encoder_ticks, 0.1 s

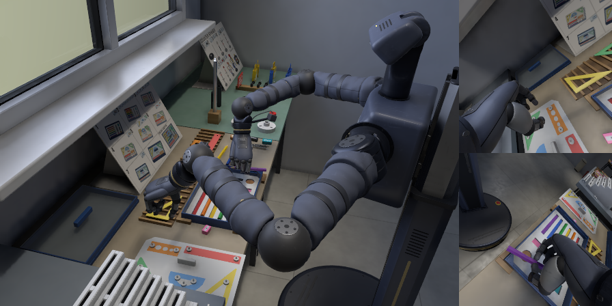R joints 81 20 -92 89 102 -72 -50, 458 6 46, 6 -22 -97, -45 86 -23, 0, tips 18 35 107, 19 56 108, 6 45 64, -10 41 58, -22 41 52. L joints 61 84 -61 116 59 -67 52, 500 420 132, 0 0 -100, -96 -27 0, 16, tips 15 -25 124, 15 -69 125, 6 -43 74, -10 -40 66, -21 -39 59. Torso joints 555. Base. Camera -28 1054 816, 40 -75 -52, -87 -49 3
2973,2271,1006,3065,3208,1233,1478,0,18,35,107,19,56,108,6,45,64,-10,41,58,-22,41,52,2747,3002,1353,3369,2721,1282,2644,16,15,-25,124,15,-69,125,6,-43,74,-10,-40,66,-21,-39,59,555,0,0,2048

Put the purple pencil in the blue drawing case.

2979,2261,993,3109,3140,1303,1731,0,18,39,105,20,53,106,6,45,64,-11,42,57,-21,41,53,2747,3002,1353,3369,2721,1282,2644,15,15,-25,124,15,-68,125,6,-44,74,-10,-40,66,-21,-39,59,555,0,0,2048
